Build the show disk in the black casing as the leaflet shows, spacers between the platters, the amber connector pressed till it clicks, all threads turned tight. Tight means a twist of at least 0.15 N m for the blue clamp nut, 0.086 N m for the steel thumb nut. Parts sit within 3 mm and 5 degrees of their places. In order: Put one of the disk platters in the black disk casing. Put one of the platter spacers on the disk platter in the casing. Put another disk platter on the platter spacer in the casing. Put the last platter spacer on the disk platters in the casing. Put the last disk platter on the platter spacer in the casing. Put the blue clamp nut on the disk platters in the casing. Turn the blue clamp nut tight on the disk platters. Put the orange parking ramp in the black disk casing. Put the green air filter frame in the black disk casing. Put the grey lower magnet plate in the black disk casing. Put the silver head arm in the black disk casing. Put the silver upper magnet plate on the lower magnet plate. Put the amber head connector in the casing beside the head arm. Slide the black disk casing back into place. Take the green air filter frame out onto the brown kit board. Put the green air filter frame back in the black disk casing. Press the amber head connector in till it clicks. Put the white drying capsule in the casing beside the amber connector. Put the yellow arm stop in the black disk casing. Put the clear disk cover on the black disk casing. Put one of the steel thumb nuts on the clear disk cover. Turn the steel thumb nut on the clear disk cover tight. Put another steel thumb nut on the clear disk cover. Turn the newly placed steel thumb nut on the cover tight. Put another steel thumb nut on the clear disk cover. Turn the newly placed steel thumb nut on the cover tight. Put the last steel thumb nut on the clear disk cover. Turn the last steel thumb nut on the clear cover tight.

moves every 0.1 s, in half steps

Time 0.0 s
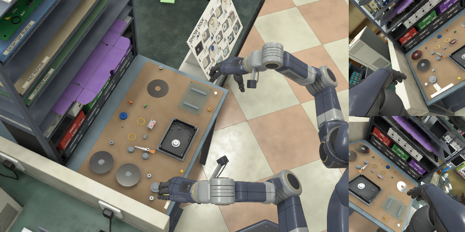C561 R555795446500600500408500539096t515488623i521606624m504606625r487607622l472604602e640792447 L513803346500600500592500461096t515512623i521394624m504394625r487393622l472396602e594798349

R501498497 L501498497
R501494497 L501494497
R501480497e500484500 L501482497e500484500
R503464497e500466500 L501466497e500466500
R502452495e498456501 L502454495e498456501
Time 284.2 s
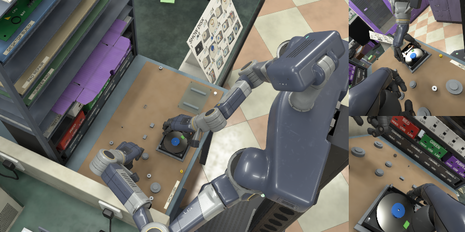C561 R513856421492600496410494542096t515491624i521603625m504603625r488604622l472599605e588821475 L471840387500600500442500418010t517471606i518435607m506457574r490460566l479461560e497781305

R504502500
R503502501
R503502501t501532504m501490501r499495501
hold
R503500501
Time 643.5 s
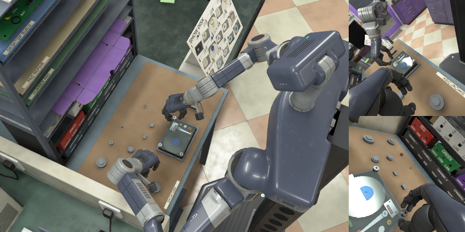C561 R510853443501600501400501500021t515528624i525563625m506564625r490542558l478541552e595805495 L486840379500600500442500419024t515473624i524434625m507434625r490460566l479461560e503773294

R503500501498422501500i499502500r501497504l501499506
R500498500498432501500r500498504l501499503
R502498499498438501500l500500503
R502498499498440501500r500500502l500500502
R500498500500440500500r500501502e458444509
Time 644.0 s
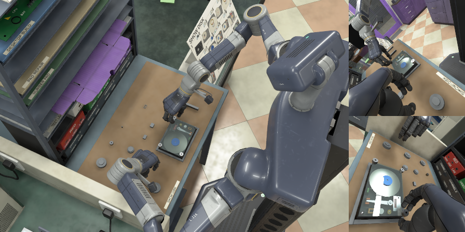C561 R510854443500600501424500435022t515528624i524565625m506566625r490539564l478540558e587780508 L486840379500600500442500419024t515473624i524434625m507434625r490460566l479461560e503773294

R498498501500440500500
R499498498498436501500
R501498497498426501500l501499501
R502498499500414500500
R502498499500402500500e425512466
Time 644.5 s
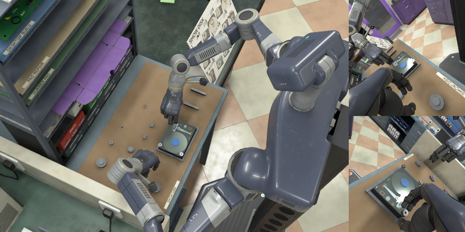C561 R510853443500600500485500401022t515528624i524565625m506566625r490540566l479539560e578782505 L486840379500600500442500419024t515473624i524434625m507434625r490460566l479461560e503773294

R501500497500396500500
R501500497500392500500e399488448
R504500498502392499500
R502498499502392499500e407480433
R502498499502390499500t500501500
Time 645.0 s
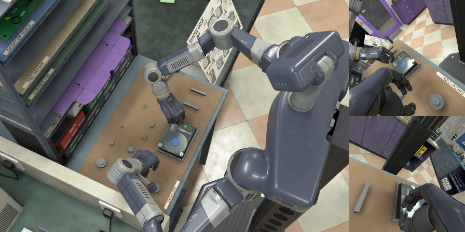C561 R510853443500600499576500435022t515528624i524565625m506566625r490540566l479539560e554780491 L486840379500600500442500419024t515473624i524434625m507434625r490460566l479461560e503773294

R503498501501402502500t500505500i500495500m500495500e431476437
R501500502503420501500
R502500504503442501500t500505500i500495500m500495500
R503500501500464500500t500505500i500495500m500495500
R503500503500480500500t500499500i500495500m500495500
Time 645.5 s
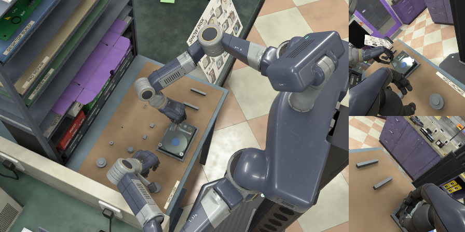C561 R510853443500600499599500486011t515533625i524559625m506560625r490540566l479539560e543776479 L486840379500600500442500419024t515473624i524434625m507434625r490460566l479461560e503773294

R503500503502488499500t500499500i500495500m500495500
R504500500i500494500m500495500
R503498501501504502500i500494500m501500500
R503498501501520502500t501506499i499498499m500498499
R501500502500536500500t501513496i498496497m500496497r500500498l500500498e514504516
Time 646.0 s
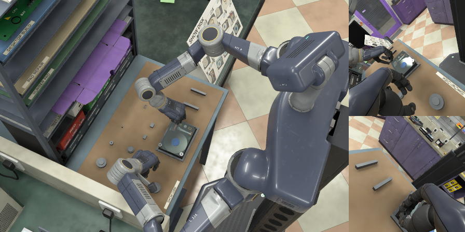C561 R510853443500600501598500482007t515533625i524554626m506556626r490540566l479539560e543776479 L486840379500600500442500419024t515473624i524434625m507434625r490460566l479461560e503773294

R501500502498558501500t502517495i498495497m499493497r500500497
R503500501498584501500t502512496m499495497l501500497e544516548
R504498500500600500500m499494497r500500497l501501497
R504498500500604500500m500494497r500500497e573520563
R504498500498604501500t502512496i498493497m500494497l500500498
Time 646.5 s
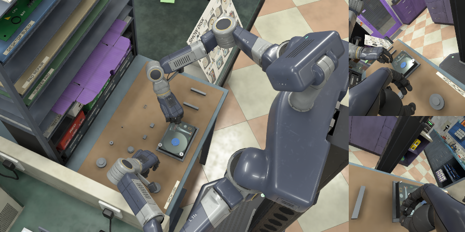C561 R510853443500600501559500419005t515535624i524555625m506555625r490540562l479540556e556780493 L486840379500600500442500419024t515473624i524434625m507434625r490460566l479461560e503773294

R503498501500604500500t502514496m500493497r500500497l500500498e590516556
R503498501500602500500t502515495i498492497l500500498
R503498501501598502500r500501497l500501498e585502540
R503498501501592502500m500492496l500501498e571488534
R503500501501586502500t503515495
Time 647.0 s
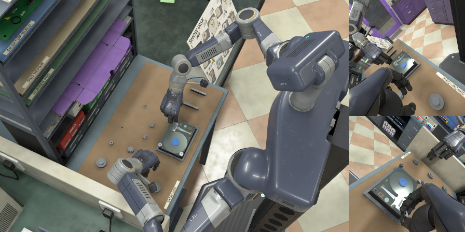C561 R510853443501600501462501408005t513535624i524554625m507556625r490541558l478541552e579781505 L486840379500600500442500419024t515473624i524434625m507434625r490460566l479461560e503773294

R503498501499564503500i498493497r500501499l500501499e530474517
R502498499498530501500
R502498499
Rt506515495m499490495r499501499l500501499
hold
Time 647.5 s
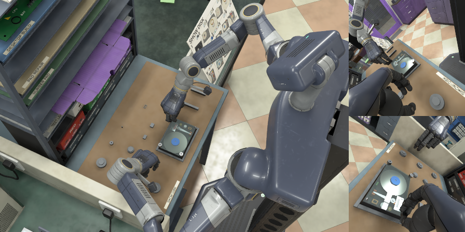C561 R510853443500600500443500418005t513535624i524554625m507556625r490542556l478542551e583778507 L486840379500600500442500419024t515473624i524434625m507434625r490460566l479461560e503773294

hold
hold
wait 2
R502498499500494500500t503508498i499497499m499495498
R502498499500488500500t499500500i500499500m500499500
R503498501500478500500t500499500i500502500m500502500
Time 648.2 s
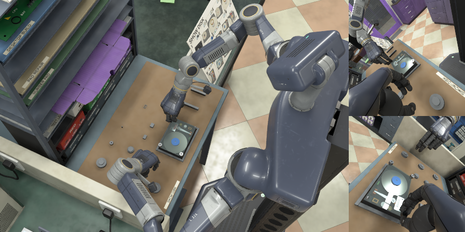C561 R510853443500600500447500415007t513534624i524555625m507557625r490542556l478542551e583779507 L486840379500600500442500419024t515473624i524434625m507434625r490460566l479461560e503773294

R503500501500464500500t500498500i500503500m500503500
R503500501500442500500t500496500i500504500m500504500
R502500499500418500500t501493500i500509500m500508500r500499502l500499501e440510475
R502500499500404500500t501496500i500509500r501497503l501498505
R500498500501398502500t502498500i500506500m499504500r500499506l500499503e409490456
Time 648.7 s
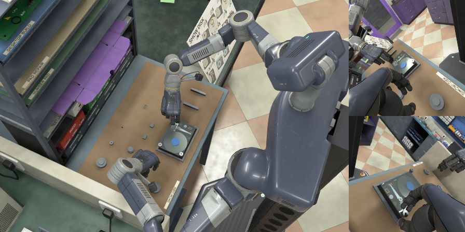C561 R510854443500600500507500400021t514528624i524564625m507565626r490541558l478541552e571782501 L486840379500600500442500419024t515473624i524434625m507434625r490460566l479461560e503773294

R501498497500396500500r500499504l501498505
R502498499502396499500r500500503l500500503e407482437
R504500500502396499500r500500502
R503500501500398500500t500505500i500495500m500495500r500500504l501499503e428480434
R502500499501412502500m500494500
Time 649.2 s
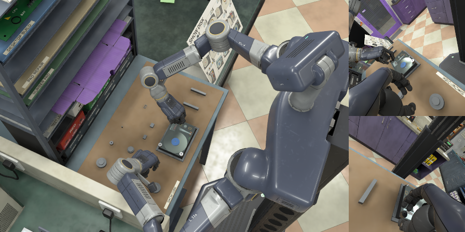C561 R510853443500600499582499443023t515528624i524566625m506566626r490540563l478540557e548778485 L486840379500600500442500419024t515473624i524434625m507434625r490460566l479461560e503773294

R503498501503430501500t500505500i500494500m500494500
R503500503502452499500t500504500i500494500m500494500
R503500501500472500500t500504500i500494500m500494500e482490480
R503500501500484500500t500499500i500494500m500494500
R503500501500492500500i500497500
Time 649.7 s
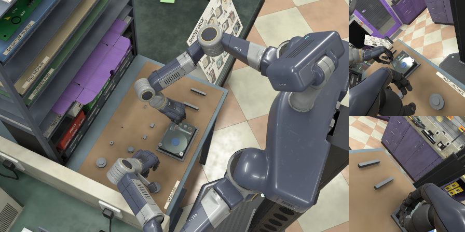C561 R510853443500600500600500490008t515533625i524557626m506556626r490540566l479539559e542775478 L486840379500600500442500419024t515473624i524434625m507434625r490460566l479461560e503773294

R503500501501500502500t501509497i499496498m500497498r500501499
R503500501501508502500t501518494i498493497m500494496r500500497l500500498
R501498502500524500500l501500497
R503498501500542500500t501516495i498493497r500500497
R504498500500564500500i498492497r500500497l501501497e531512534
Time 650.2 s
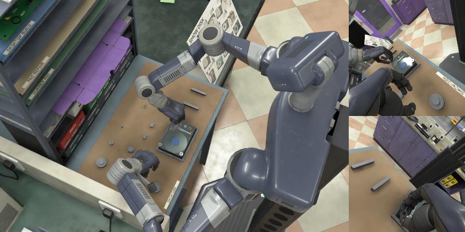C561 R509854443500600500597500474005t514535624i524556626m507555625r490540563l479539557e544776481 L485840379500600500442500419024t515473624i524434625m507434625r490460566l479461560e503773294

R504498500498582501500m499493496r500500497
R503498501498590501500t504515495m499492496r500500497l500500498e556518554
R503498501500592500500t506516495m499490495r500500497l500500498
R502498499500592500500t508517495l500500498e573516554
R502498499500586500500t509519493i498493497m499488494r500501498l500501498
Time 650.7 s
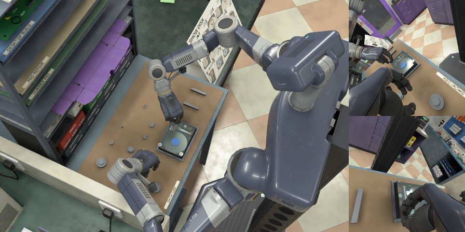C561 R510854443500600500545500411004t511536624i524554625m507557626r490540559l479539553e560781495 L486840379500600500442500419024t515473624i524434625m507434625r490460566l479461560e503773294

R502498499498552501500t509520493
R502498499498518501500t510520493l500501499
Rm498487494r499501499l500501499
hold
Rt509515495i498495498m499490495r500501499
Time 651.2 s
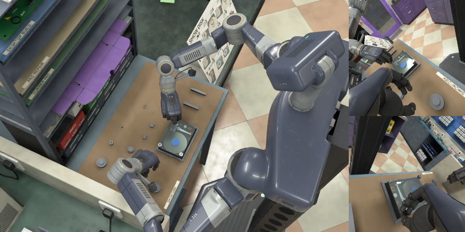C561 R510854443500600500523500403003t510537623i524554625m505556625r490541557l478541552e567783499 L486840379500600500442500419024t515473624i524434625m507434625r490460566l479461560e503773294

Rt503504499i499497499m501498499r501500500
Rt500498500i499500500m501503501l500499501
Rt500497500i500501499m501504500r500499501
Rt500496500i500502499m501505500
R503498501t501496500i500503499m501505500
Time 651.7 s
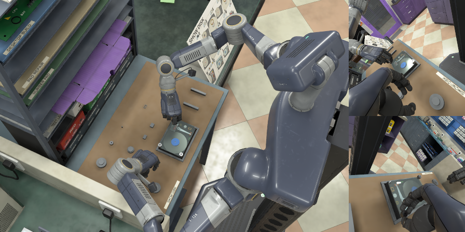C561 R510853443500600499523499403009t510533624i524557625m506559625r491541557l478540552e567783499 L486840379500600500442500419024t515473624i524434625m507434625r490460566l479461560e503773294

Rt503493500i500509500m501507500r500500502l501499502
Rt504496501m500505500r500501505l501498503
Rr500500505l501499505
Rt502500501i499502501
R503500501501498502500t502500500r500500502l500500503
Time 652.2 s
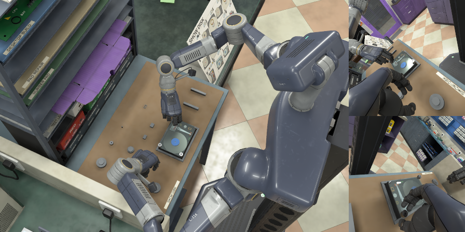C561 R510853443500600500523500403022t514528625i524566625m506565625r491541563l479539557e567782499 L486840379500600500442500419024t515473624i524434625m507434625r490460566l479461560e503773294

R502500499501488502500r500500502e481490493
R502500499500470500500
R502498499500440500500r499500502l500501501
R502500499502414499500e425486447
R502500499502404499500r500500501
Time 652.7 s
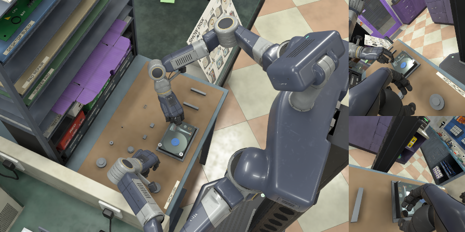C561 R510853443500600500554500416023t515528624i523566626m506565625r490541565l479539559e556780492 L486840379500600500442500419024t515473624i524434625m507434625r490460566l479461560e503773294

R502498499500402500500e429480436
R502498499500400500500
R502498499500408500500
R503498501500444500500e471486465
R503498501502480499500
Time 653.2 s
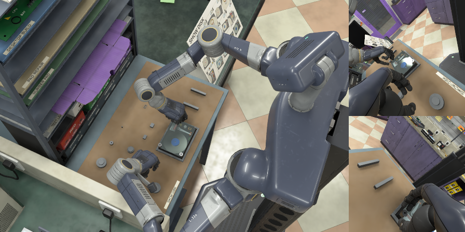C561 R509853443500600500600500491023t515528624i523566626m506565625r490541566l479539559e542775478 L486840379500600500442500419024t515473624i524434625m507434625r490460566l479461560e503773294

hold
Rt500504500i500495500m500495500
Rt500505500i500494500
Ri500494500m500494500
Rt500504500i500494500m500494500
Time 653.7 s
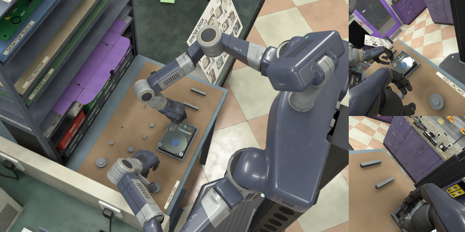C561 R509853443501600500600499492014t515532624i523561626m506561626r490541566l479539559e541775478 L486840379500600500442500419024t515473624i524434625m507434625r490460566l479461560e503773294

Rt500504500i500494500m500494500
Rt500504500i500494500m500494500
Rt500503499i500497499m500498499
R503500501t501511496i499494497m500495496r500500498l500500499
Rt502518493i498492496m499492495r500500497l501500497
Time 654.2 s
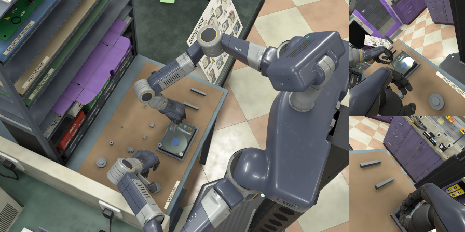C561 R510853443501600500600499492007t515534625i524556626m506556626r490541566l479539559e541775478 L486840379500600500442500419024t515473624i524434625m507434625r490460566l479461560e503773294

Rt502520492i498490496m499490495
Rt502520493r500500497
R504498500499504503500t502519493r500500497l500500498
R504498500499510503500l500500498
R503498501500524500500r500500497l500501498
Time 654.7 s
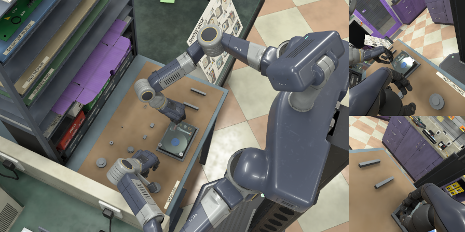C561 R509853443499600500599501489004t515536624i524555625m506556625r490540561l479539555e542775479 L486840379500600500442500419024t515473624i524434625m507434625r490460566l479461560e503773294

R503498501500542500500
R503498501500564500500t503519493r500501497l500501498e528514533
R503498501500582500500
R503498501498590501500e556516555
R504498500498592501500r499501498l500501498
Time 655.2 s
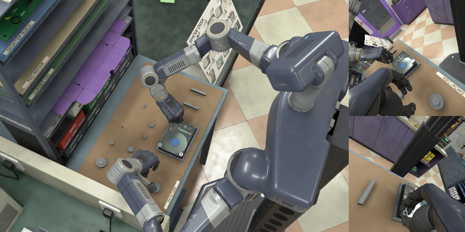C561 R509853443500600500573500432003t511537623i525554625m506556625r491541557l479541553e552779489 L486840379500600500442500419024t515473624i524434625m507434625r490460566l479461560e503773294

R504498500500592500500e573516554
R504498498500584500500
R502498499498552501500
R502498499498518501500i498495498m499488494r500501500
hold
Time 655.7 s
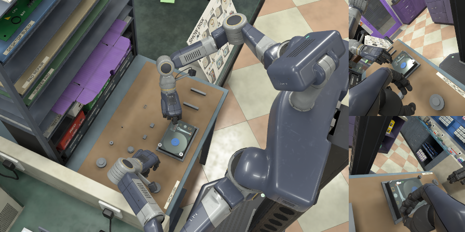C561 R510853443500600499524499403002t508537623i524552624m506558626r490542556l478542551e566783499 L486840379500600500442500419024t515473624i524434625m507434625r490460566l479461560e503773294

Rt511518494m499487494
Rt508513496i498496499m500490496
Rt503504499i499498499m500497499
Rt500499500i500500499m501502500
Rt500498500i500502500m500503500
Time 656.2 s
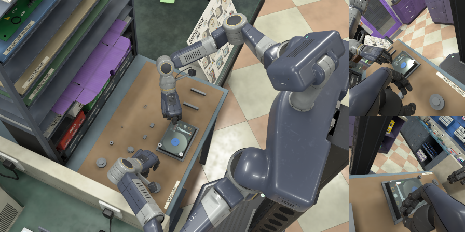C561 R510853443500600499524499403004t507536623i524553624m506558626r490543556l478542551e567783499 L486840379500600500442500419024t515473624i524434625m507434625r490460566l479461560e503773294

Rt501497500i500503500m500504500
Rt501496500i500504500m500504500
R500498500t504491501i501512500m500507500r500498503l500498504
Rt505493501i501513500r500498507l500499503
Rt505496501i499509501r500500505l501498506
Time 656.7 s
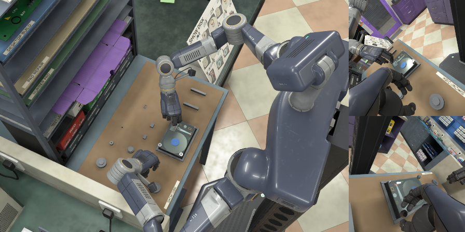C561 R509853443500600499524499403024t512527624i525566625m506566626r490541561l478540554e566782499 L486840379500600500442500419024t515473624i524434625m507434625r490460566l479461560e503773294

Rt504499501i499502501m501501500r500500503
Rr500500502l500500503
R504494500m500499499r500500502l500500502
R503488501r500500502l500500502
R502482499r500500502e497486503
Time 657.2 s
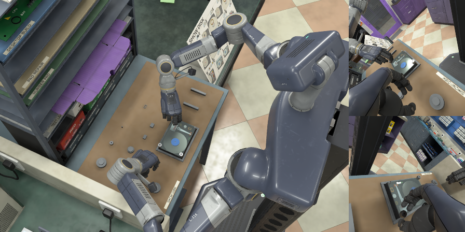C561 R510852443500600499524499403024t514527625i524566626m506566625r490541564l478539559e567782499 L486840379500600500442500419024t515473624i524434625m507434625r490460566l479461560e503773294

R502480499
R503478501r500499501
R503478501r500499501
R502486499
hold
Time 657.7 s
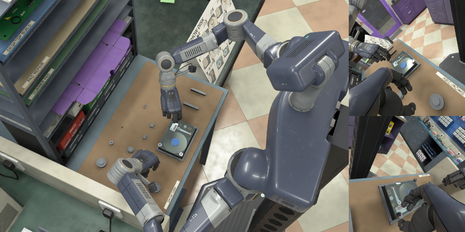C561 R509847443500600499524499403024t514527625i524566626m506566625r490540566l478539559e567779500 L486840379500600500442500419024t515473624i524434625m507434625r490460566l479461560e503773294

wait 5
R503500501
hold
hold
R486492493501508502500
R465488485501518502500
R437492474500530500500e461492478
